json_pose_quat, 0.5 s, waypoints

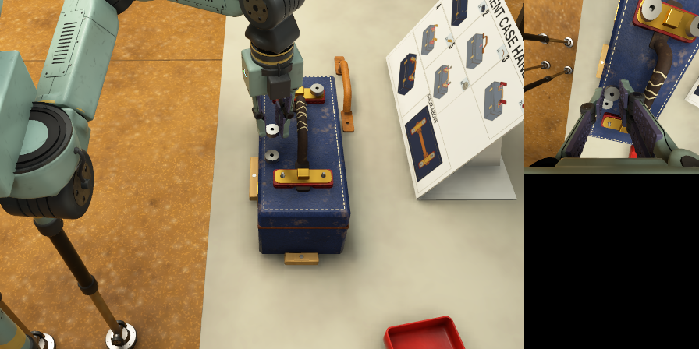R 581 102 984, 0 0 -100, 98 18 0, 22. Base. Camera 521 -524 1639, 4 62 -78, 100 -8 -1
{"arm": {"position": [0.581, 0.102, 0.984], "rotation": [0.000, -0.640, -0.768, 0.000], "gripper": 0.022}, "base": [0.000, 0.000, 0.000]}

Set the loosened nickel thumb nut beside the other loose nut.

{"arm": {"position": [0.579, 0.103, 0.971], "rotation": [0.000, -0.643, -0.766, 0.000], "gripper": 0.017}}
